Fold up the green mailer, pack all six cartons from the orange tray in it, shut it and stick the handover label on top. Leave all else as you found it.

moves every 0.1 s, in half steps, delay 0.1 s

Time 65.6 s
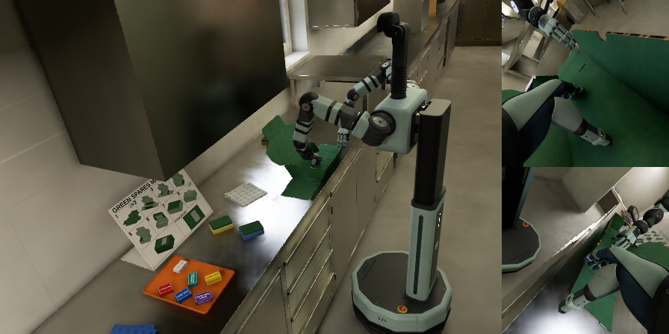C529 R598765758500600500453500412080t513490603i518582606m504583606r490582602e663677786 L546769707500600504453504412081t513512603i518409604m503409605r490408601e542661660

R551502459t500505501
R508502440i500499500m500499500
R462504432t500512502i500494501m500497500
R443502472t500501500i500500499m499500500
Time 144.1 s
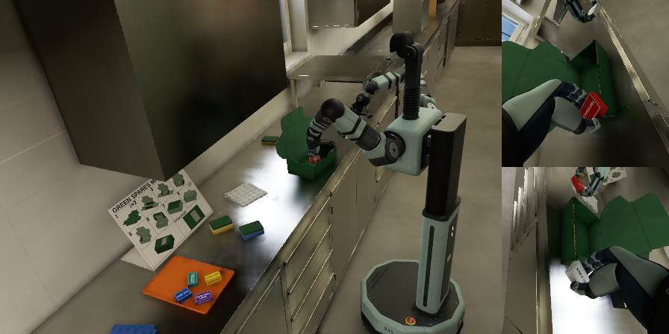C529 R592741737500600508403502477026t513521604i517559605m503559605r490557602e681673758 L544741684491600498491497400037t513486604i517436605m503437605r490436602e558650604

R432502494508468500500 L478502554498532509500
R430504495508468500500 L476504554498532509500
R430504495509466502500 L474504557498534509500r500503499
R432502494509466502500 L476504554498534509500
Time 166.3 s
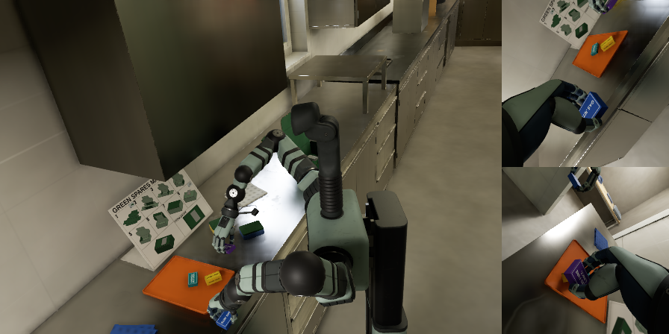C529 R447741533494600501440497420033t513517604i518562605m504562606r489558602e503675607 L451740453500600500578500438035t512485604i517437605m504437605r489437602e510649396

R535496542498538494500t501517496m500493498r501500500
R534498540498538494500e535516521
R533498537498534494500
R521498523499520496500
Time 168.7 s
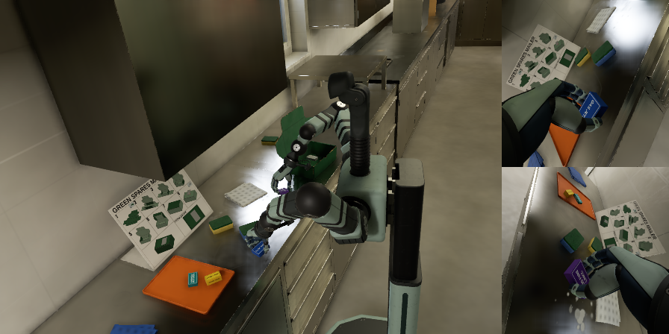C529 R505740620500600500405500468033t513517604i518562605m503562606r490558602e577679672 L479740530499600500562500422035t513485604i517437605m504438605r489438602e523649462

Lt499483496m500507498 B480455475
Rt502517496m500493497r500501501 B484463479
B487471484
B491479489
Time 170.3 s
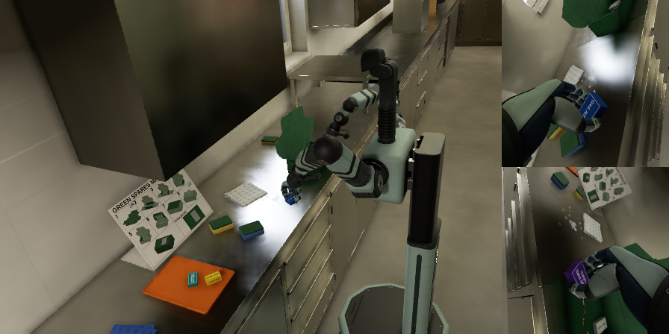C529 R558740686501600500401501489033t514517605i517562605m503562605r490557603e641679722 L513740605500600500544500410035t512485604i517437605m503437605r489438602e542649529

B493438469
B494440470
B494443471
B494446473
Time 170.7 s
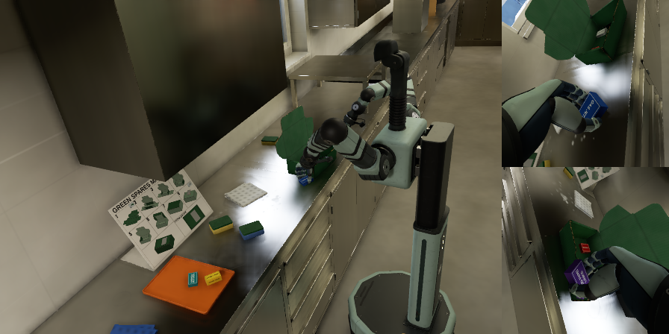C529 R584740715500600500400500499033t514517605i517562605m503562605r490558603e669679742 L532740638499600500535500406035t512485604i517437605m503437605r489438602e552649559

B495452476
B496458479
B497466483
B498475487
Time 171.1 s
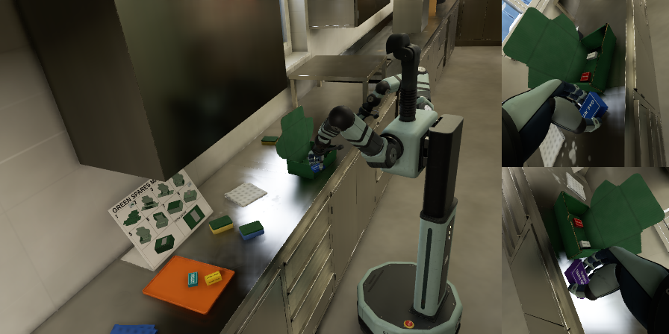C529 R606740735500600500400500507033t514517605i517562605m503562605r490558603e693679756 L548740663499600500527500404035t512485604i517437605m503437605r489438602e562649582

B499484491
B499493496
hold
hold
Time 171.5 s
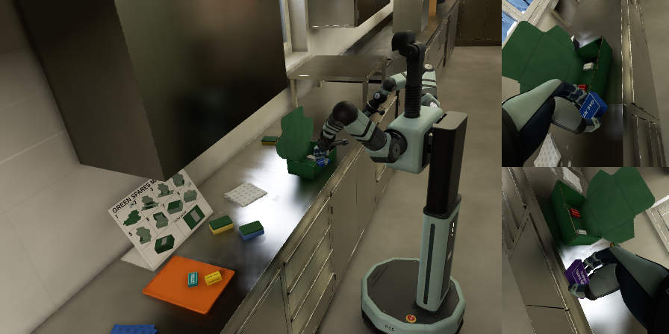C529 R614740742500600500400500510033t514517605i517562605m503562605r490558603e701678760 L554740671499600500525500403035t512485604i517437605m503437605r489438602e566650590

hold
hold
hold
hold
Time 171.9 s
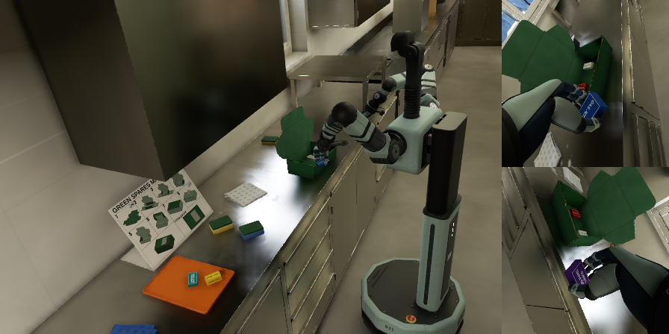C529 R614740741501600500400501510033t514517605i517562605m503562605r490558603e701679760 L553740670500600500525500403035t512485604i517437605m503437605r489438602e566649590

hold
hold
R476500490504486499500 L498500515499514504500
R453502482506472500500 L495502533498530507500
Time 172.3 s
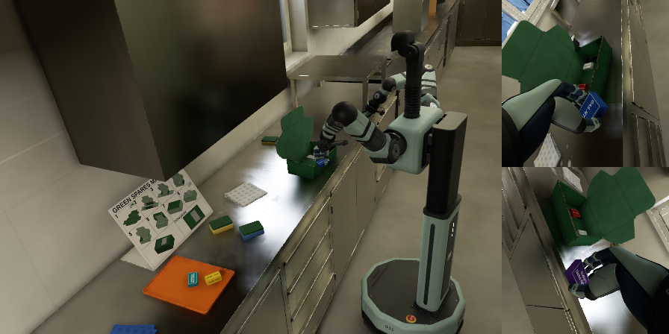C529 R614740741501600500400501510033t514517605i517562605m503562605r490558603e702679760 L553740671500600500525500403035t512485604i517437605m503437605r489438602e566649590

R442506479508466500500 L488506541496534507500
R442504479508466500500 L488504541496534509500
R444502478508466500500 L492502540498534509500
R448502477508468500500t498517496 L496502537498534509500
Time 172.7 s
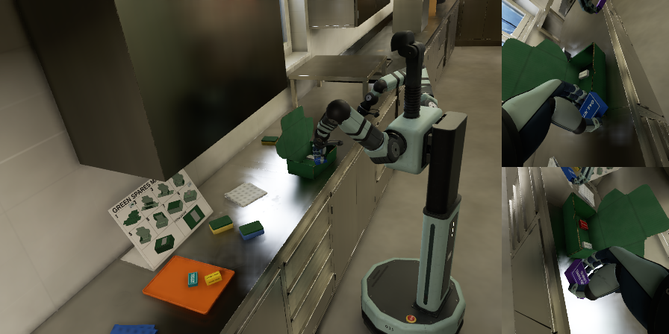C529 R600741737501600507401502483033t514517605i517562605m503562605r490558603e685672761 L551741680492600498498498400035t512485604i517437605m503437605r489438602e561650601

R448502477508468500500 L496502537498534509500
R447504480508466500500 L494502537498534509500
R445504480508466500500 L492502540498534509500
R447504480508468500500 L490502540498534507500
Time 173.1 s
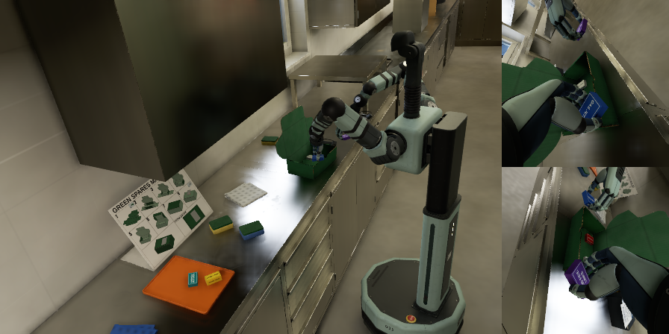C529 R590742734499599512408504462033t512516604i517562605m503562605r489558603e674670760 L549742687486599499475496403035t512485604i517437605m503437605r489438602e559651609

R449502479506468500500 L492502538496534507500
R448502477506466500500t501517496i500490498 L494502537498534509500
R447502480509466502500e435506483 L494504537498534509500
R447504480509468502500 L493502535498530509500
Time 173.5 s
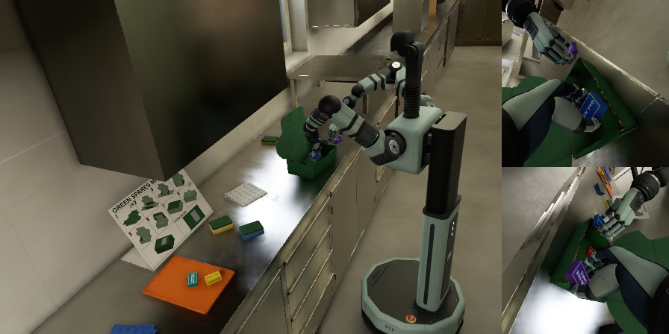C529 R577743729496598517420507440033t512516604i518562605m503562605r489558603e660669756 L546743696480598501451491413035t512485604i517437605m503437605r489438602e558652619

R447504480508468500500 L496500522500518506500
R449510481508470500500 L500506506501506502500
R460542492504482501500 L492542502
R477580506 L486580508
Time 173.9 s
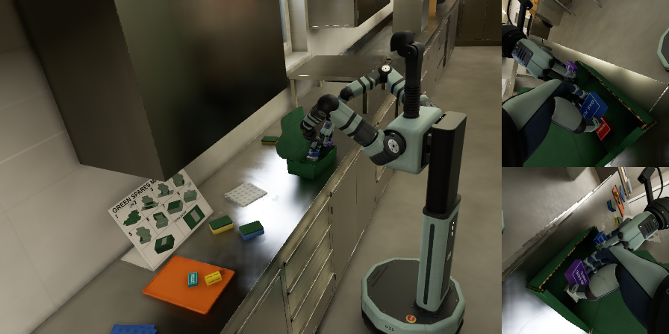C529 R565745726491597522438512423033t512516604i518562605m503562605r490558603e646670751 L545744702476597504439488421035t512485604i517437605m503437605r489438602e557654626

R491598511 L490596509
R498594507e474558509 L497592505
R502564501e484546509 L504564499
R505534496 L505534496
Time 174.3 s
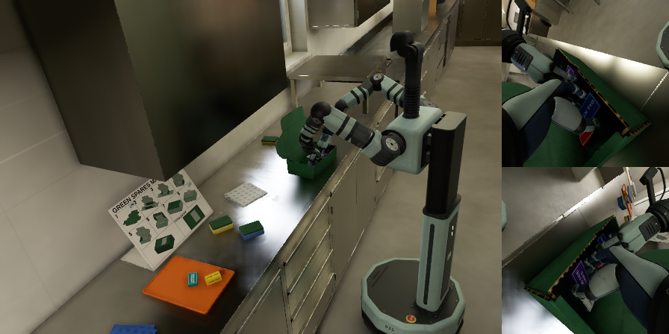C529 R561764727491597522439512421033t512516604i518562605m503562605r490558603e639681752 L542763704477597503439488421035t512485604i517437605m503437605r489438602e551664634

R505512495t502518496 L505512496
R506508498
L500502500
hold
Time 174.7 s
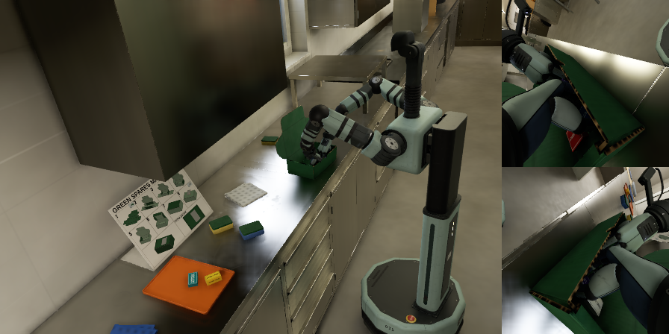C529 R561768727489597522439511421033t514516605i518562605m503561605r489557602e638684752 L543767703476597504440488421035t512485604i517437605m503437605r489438602e550667636

Rt499514497i500492498m500496499r500501501 Lt499487498i500506499m500505499r501502500
Rt500505500i500497500m500499500r500500501 L499502498498500501500t500496500i500502500m500502500r500501500
Rt500499500i500501500m500501500r500501500 Lt500501500i500499500m500499500r500499500
hold
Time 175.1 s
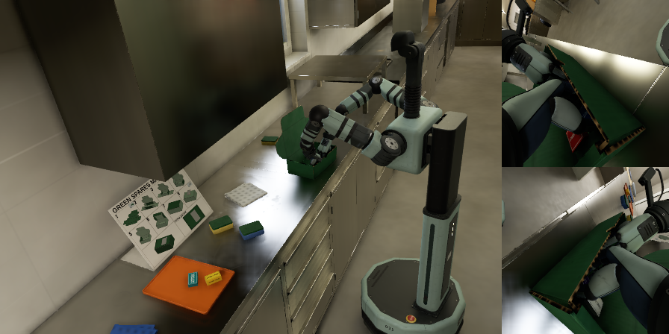C529 R561768727489597522439511421034t514515605i518562605m503561605r489556602e638684752 L543768703476597504439488421036t512486605i517437605m503437605r490438602e550667636

Ri500501500m500501500r500502500 Li500498500m500499500r500498500
Rt500499500i500501500m500501500r500503501 Lt500500499i500498500m500499500
Rt500498500i500503500m500503500r500505501 Lt500502500i500495500m500497500r500497500
Rt499495500i500506500m500505500r500510501 Lt500505500i500492500m500495500r500494500
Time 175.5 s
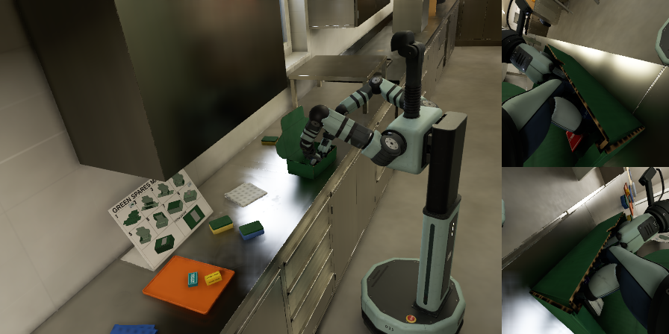C529 R561768727489597522439511421037t514513605i518563606m503562605r489556601e638684752 L543768703476597504439488421039t512487604i517436605m503436605r489436602e550667636

Rt499497500i500506500r501512501 Lt501505500i500491500m500495500
Rt499498500i500505500r501514501 L502502499t501503500i500490501
Rt499500500i500506500r500507500 Lt501500500i501491501
Rr500501500 Lt500499500i501491501
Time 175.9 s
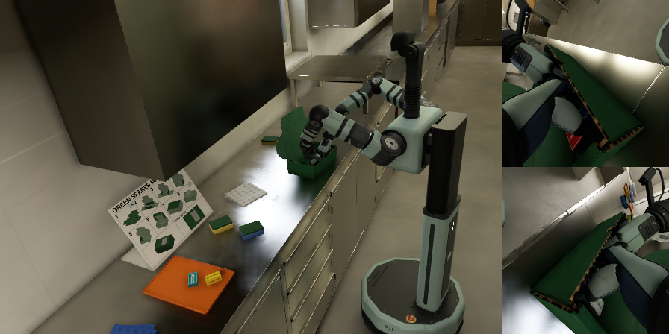C529 R561768727490597522439511421044t514510605i517566605m503567605r490570602e638684753 L543768703476597504440488421048t513492604i517433605m503431605r489430602e550667636

R502500499 L502500499i501490500
R502478499i500506500 L502480499
R504452499 L502454499
R509422495i500499500r500499500 L507422496i500502500e519460470
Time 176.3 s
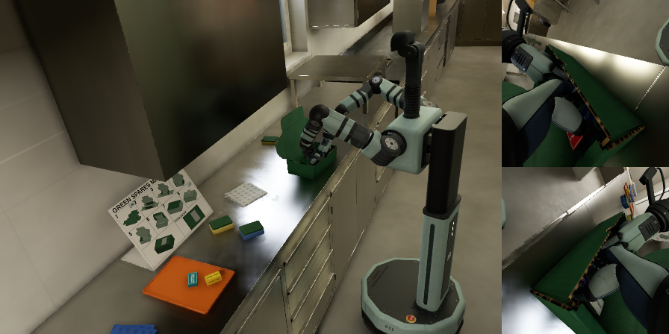C529 R561767727490597522439512421046t513510605i517570605m503567605r490570602e638683752 L543766703476597503439488421051t513491604i518425605m503431605r489430602e550666635

R516404489i500497500m500501500 L514402490i500506500
R522406483 L522404483i500506500
R529422484t500498499i500501500m500503500r500502500 L525422478500498500500t500503500i500501500m500497500r500497500
R539452498498514499500t500495499i500504500m500505500r500505500 L519454472501486496500i500498500m500496500r500496500
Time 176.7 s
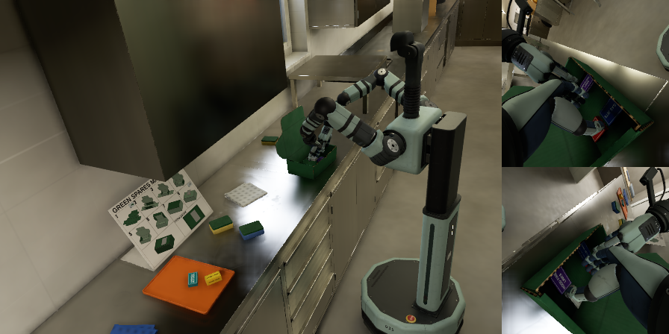C529 R564749725490597522439512421046t513510605i517569605m503568605r490569602e644672751 L545747701476597504439488421049t513491604i518429605m503431605r489430602e556655627

R549484511494528500500t500496500e551500525 L511484466502472491500t500503500
R553496519492532500500 L506496461502466491500
R555496518492532500500 L508498460502466493500
R555494518492534500500 L509496458504466493500
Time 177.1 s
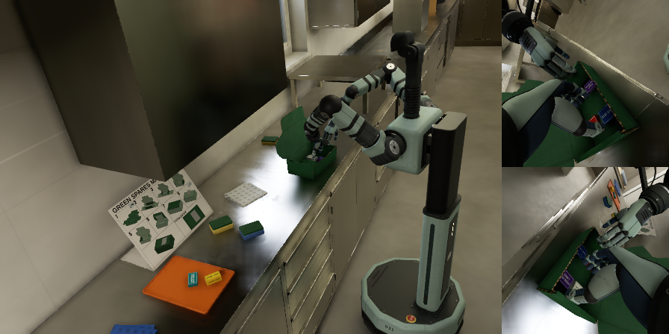C529 R573742726494598519427509432054t513506604i517573605m503573605r490573602e655669755 L548741694480598501454492412054t513494604i518427605m503427605r489427602e559651617

R555496518492534500500 L509496458504466491500
R555496518492532502500 L509496458502466491500
R555496518492532500500 L507496459502466491500
R555496518492534500500 L508496460502466491500
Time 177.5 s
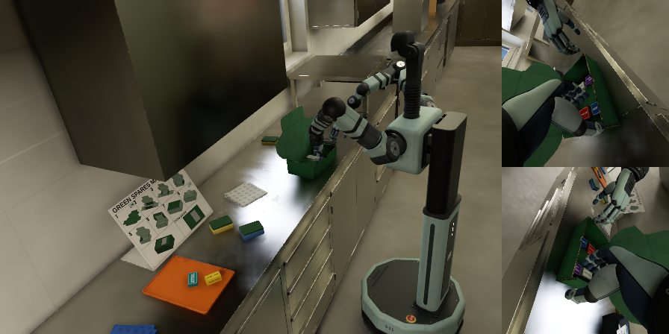C529 R585741730497599514412504452055t513506605i517573605m503573605r490574602e669670759 L550741685487599499478496403055t513494604i518427605m503427605r489426602e560650606

R552496517492532500500 L508498460502466493500
R555496518492532500500 L509498458504466493500e509504456
R555496518492534500500 L509496458504466491500e510504454
R554496516492534500500 L507496457502466491500e513504457
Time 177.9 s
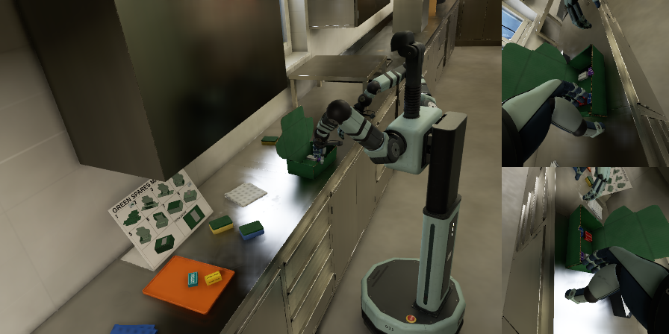C529 R597741734499600508403501476055t513506605i517573605m503573605r490574602e683671760 L552740677494600499503499400055t513494604i518427605m503427605r489426602e563650596

R555496518494532500500 L508496460502468493500e507512457
R555496518494532500500 L506498476501480496500e500512471
R550496515494530502500
R532498510496520501500
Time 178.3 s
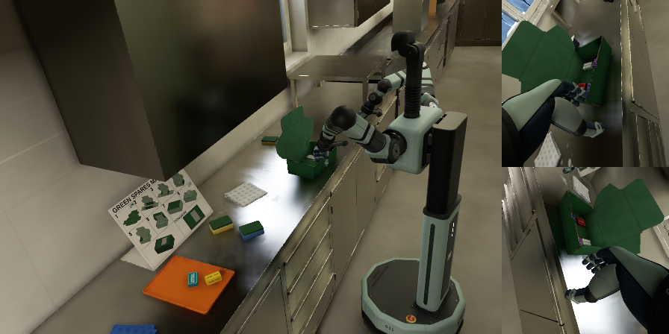C529 R609740738500600502400500501055t513506605i517573605m503573605r490574602e696675760 L553740669500600500525501403055t513494604i518427605m503427605r489426602e564652587

hold
R500500500
hold
hold
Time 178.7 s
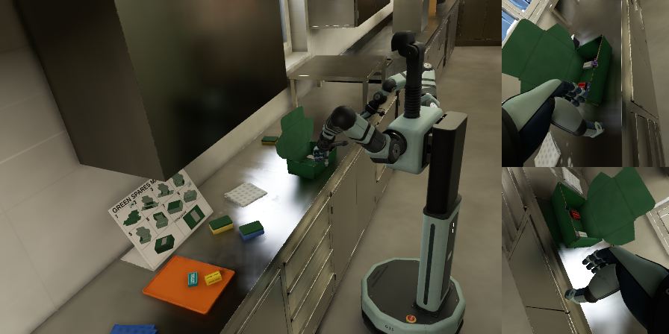C529 R613740740500600500400500510055t513506605i517573605m503573605r490574602e700677760 L553740669500600500525500403055t513494604i518427605m503427605r489426602e564652587

hold
R503498497
R501498496
hold
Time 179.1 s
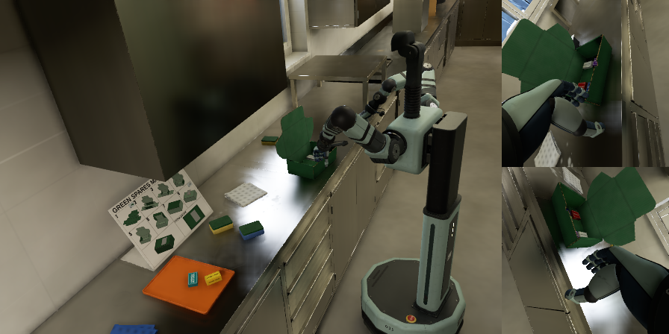C529 R613740739500600501400500510055t513506605i517573605m503573605r490574602e700677760 L553740669500600500525500403055t513494604i518427605m503427605r489426602e565652587

hold
R502498499
hold
B500501501
B501506503
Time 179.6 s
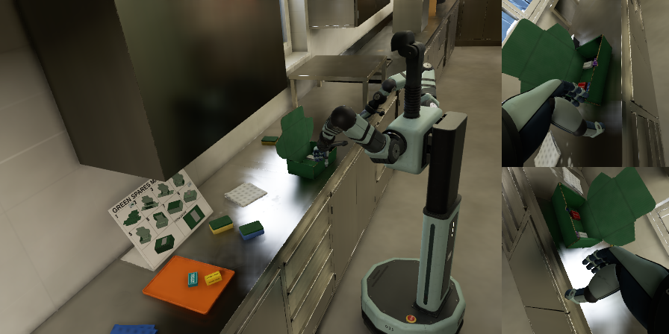C529 R613740739500600501400500510055t513506605i517573605m503573605r490574602e700677760 L553740669500600500525500403055t513494604i518427605m503427605r489426602e564652587

B502512505
B503518508
B504524511
B506530514
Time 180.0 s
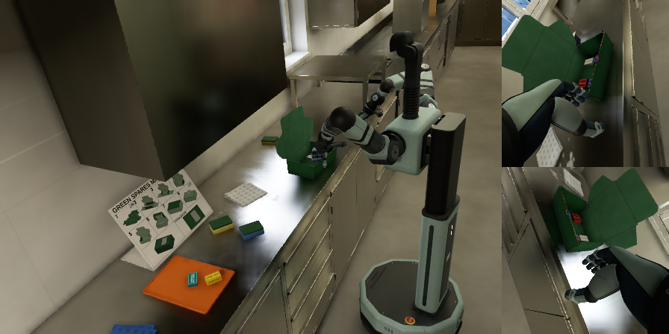C529 R608740736500600500400500508055t513506605i517573605m503573605r490574602e694676757 L550740665500600500526500404055t513494604i518427605m503427605r489426602e562652583

B507536517
B507541519
B507545521
B508550523
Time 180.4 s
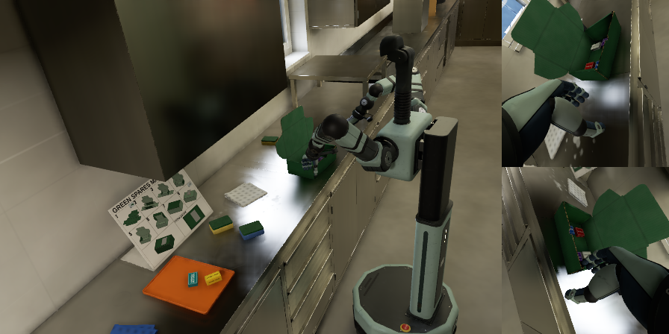C529 R591740723500600500400500503055t513506605i517573605m503573605r490574602e676676749 L536740649500600500531500405055t513494604i518427605m503427605r489426602e553652568

B509554525
B510558527
B510562528
B510564530
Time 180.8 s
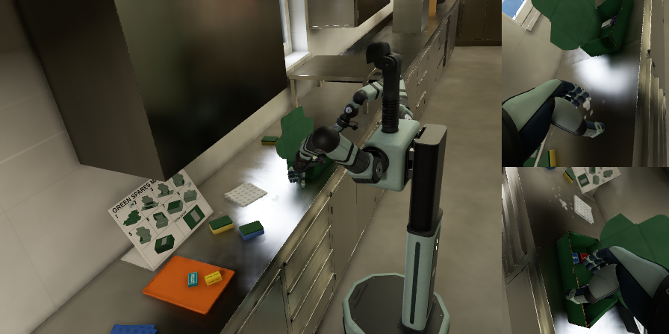C529 R567740702500600500400500495055t513506605i517573605m503573605r490574602e650676734 L518740624500600500538500408055t513494604i518427605m503427605r489426602e541652544

B510566531
R503498495500500500500 B511568532
L503498497 B511570532
B511569532
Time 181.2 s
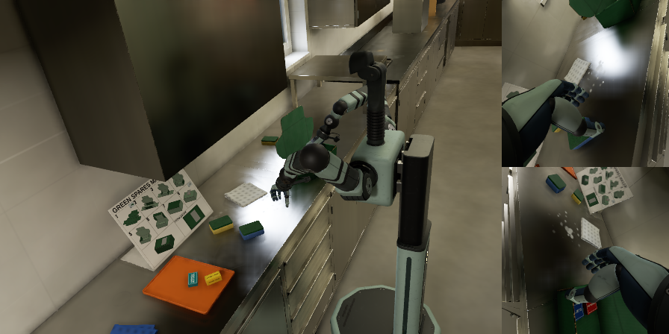C529 R540740674500600500401500486055t513506605i517573605m503573605r490574602e619677713 L498740591500600500547500412055t513494604i518427605m503427605r489426602e528652514

B511570532
B511569532
B510566531
B511567531
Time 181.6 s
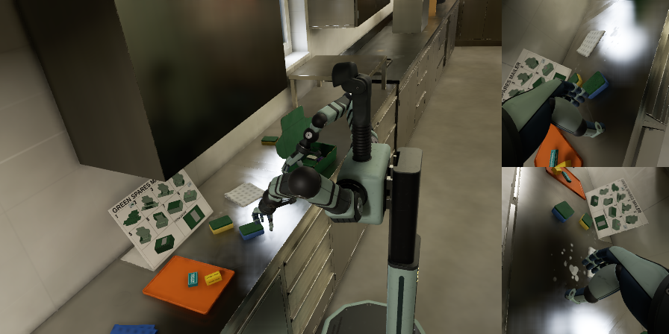C529 R514740641500600500403500476055t513506605i517573605m503573605r490574602e589676689 L480740555500600500555500417055t513494604i518427605m503427605r489426602e519652481

B510563529
B510561528
B509557526
B509554525
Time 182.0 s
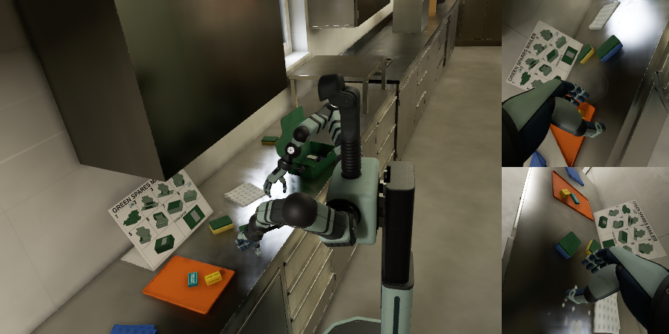C529 R493740608500600500405500468055t513506605i517573605m503573605r490574602e564676663 L468740520500600500563500422055t513494604i518427605m503427605r489426602e513652450

B508549523
B508545521
B507540519
B506535516
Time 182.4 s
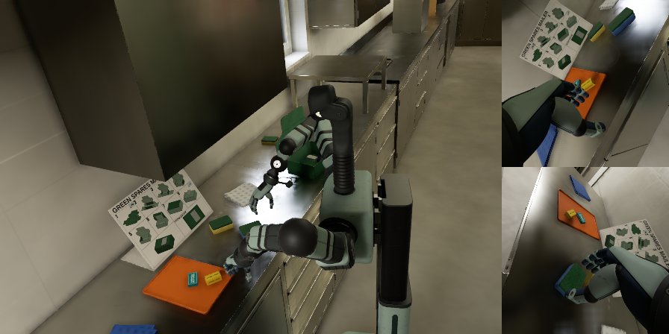C529 R479740582500600500408500461055t513506605i517573605m503573605r490574602e546676642 L460740492500600500568500427055t513494604i518427605m503427605r489426602e510652425

B505529513
B504523511
B503517509
B502511505
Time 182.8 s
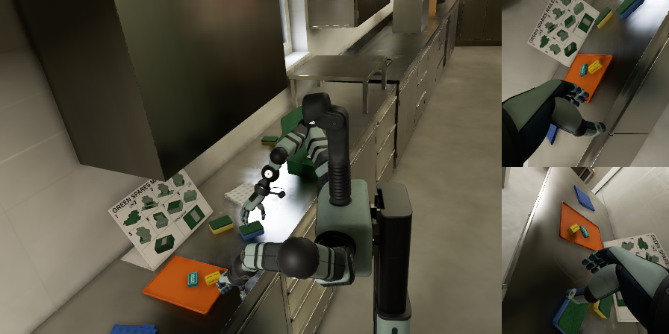C529 R471740565500600500410500457055t513506605i517573605m503573605r490574602e535677628 L456740474500600500571500430055t513494604i518427605m503427605r489426602e509652411

hold
hold
hold
hold
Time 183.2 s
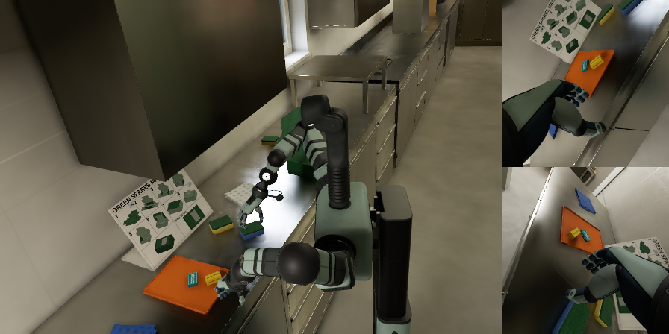C529 R470740562500600500410500456055t513506605i517573605m503573605r490574602e533677625 L456740471500600500572500431055t513494604i518427605m503427605r489426602e509652407

hold
hold
L484500531499508502500t500496500i500503500m500503500r500503500
L469500569496518507500t500497500i500501500m500501500r500505500
